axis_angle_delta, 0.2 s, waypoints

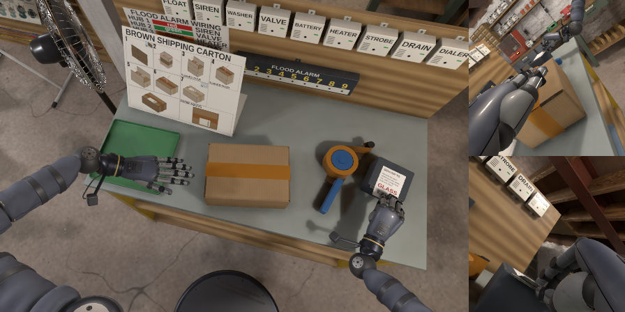R 608 -318 84, 86 -16 -49, 48 -9 87, 0, tips 15 41 123, 21 51 126, 4 52 125, -13 51 121, -27 49 109. L 409 328 134, 11 -36 -93, -27 89 -38, 30, tips 55 -104 75, 27 -144 97, 4 -153 101, -18 -145 97, -40 -121 88. Base. Camera 242 35 992, 35 13 -93, 34 -94 -1

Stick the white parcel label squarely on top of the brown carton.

right position: -0.9 0.2 1.2; rotation: 0.10 0.93 -0.36 0.6; thumb: 0.4 3.1 -1.7; index: -0.3 -2.1 -1.1; middle: 0.1 -1.1 -0.6; ring: 0.1 -0.6 -0.3; little: 0.0 0.0 0.0
left position: 0.0 -0.1 0.0; gripper: 2.9; index: 0.0 0.1 0.0; little: -0.1 -0.2 -0.3
base: 0.0 0.0 0.0
